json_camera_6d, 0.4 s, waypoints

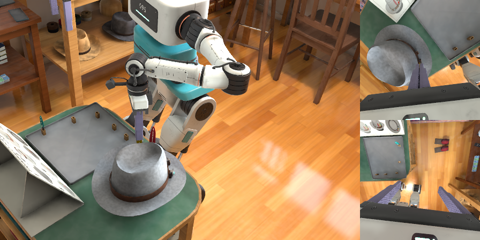R -446 -381 1615, -7 75 66, -56 -58 60, 128. L -138 52 1441, -2 85 52, -22 -51 83, 1. Base. Camera 1164, 7 -75 -66
{"right": {"position": [-0.446, -0.381, 1.615], "rotation": [-0.828, 0.322, -0.458, -0.556, -0.577, 0.599], "gripper": 0.128}, "left": {"position": [-0.138, 0.052, 1.441], "rotation": [-0.974, 0.098, -0.203, -0.224, -0.514, 0.828], "gripper": 0.001}, "base": [0.000, 0.000, 0.000]}

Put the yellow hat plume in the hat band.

{"right": {"position": [-0.446, -0.381, 1.615], "rotation": [-0.828, 0.322, -0.458, -0.556, -0.577, 0.599], "gripper": 0.128}, "left": {"position": [-0.138, 0.067, 1.449], "rotation": [-0.974, 0.091, -0.208, -0.225, -0.517, 0.826], "gripper": 0.000}, "base": [0.000, 0.000, 0.000]}
